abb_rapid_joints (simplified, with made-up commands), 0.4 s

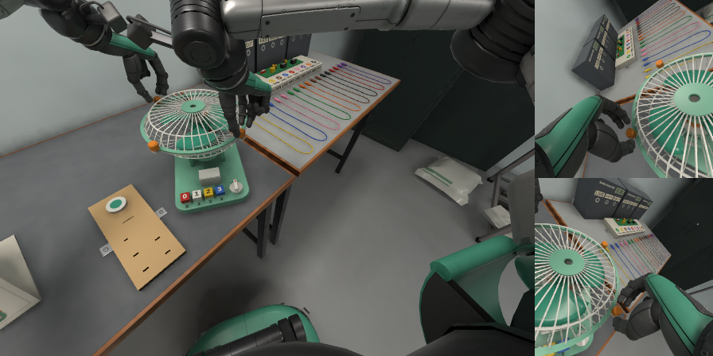R joints 123 32 -101 112 76 -100 114, 492 -87 198, 0 0 -100, 79 -61 0, 25, tips 15 27 125, 24 67 125, 6 67 125, -10 40 66, -21 39 60. L joints 106 30 -86 68 92 -61 0, 672 89 197, 0 0 -100, -79 62 0, 26, tips 15 -26 125, 23 -67 125, 6 -67 126, -10 -40 65, -21 -39 59. Torso joints 204. Base. Camera 154 -26 445, 59 -23 -77, -30 -95 5
T_ROB_R: MoveAbsJ [123.2,31.6,-100.9,112.4,75.5,-100.4,114.3], v10, fine, tool0;
T_ROB_R: g_MoveTo 25.4;
T_ROB_R: Set_thumb [15.2,26.8,124.5];
T_ROB_R: Set_index [23.5,67.2,125.4];
T_ROB_R: Set_middle [6.1,67.3,125.3];
T_ROB_R: Set_ring [-9.8,40.3,65.7];
T_ROB_R: Set_little [-21.4,39.3,59.5];
T_ROB_L: MoveAbsJ [105.5,30.0,-86.1,67.7,92.1,-61.2,-0.3], v10, fine, tool0;
T_ROB_L: g_MoveTo 25.6;
T_ROB_L: Set_thumb [15.1,-26.5,124.6];
T_ROB_L: Set_index [23.5,-67.1,125.1];
T_ROB_L: Set_middle [6.4,-67.1,125.5];
T_ROB_L: Set_ring [-9.5,-40.2,65.5];
T_ROB_L: Set_little [-21.4,-39.1,59.2];
Set_torso [203.5];
Set_base [0.0,0.0,0.0];

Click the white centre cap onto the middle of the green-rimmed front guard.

T_ROB_R: MoveAbsJ [126.0,38.1,-98.1,115.0,76.0,-98.7,103.2], v100, fine, tool0;
T_ROB_R: g_MoveTo 26.0;
T_ROB_R: Set_thumb [15.2,25.8,124.8];
T_ROB_R: Set_index [23.6,67.7,126.0];
T_ROB_R: Set_middle [6.1,67.4,125.3];
T_ROB_R: Set_ring [-9.8,40.3,65.8];
T_ROB_R: Set_little [-21.2,39.4,59.6];
T_ROB_L: MoveAbsJ [108.1,35.3,-84.5,74.8,92.2,-64.7,2.6], v100, fine, tool0;
T_ROB_L: g_MoveTo 48.8;
T_ROB_L: Set_thumb [15.1,-13.1,124.6];
T_ROB_L: Set_index [23.5,-80.6,125.1];
T_ROB_L: Set_middle [6.4,-80.6,125.6];
T_ROB_L: Set_ring [-9.5,-40.2,65.6];
T_ROB_L: Set_little [-21.2,-39.1,59.2];
Set_base [0.1,0.1,0.0];
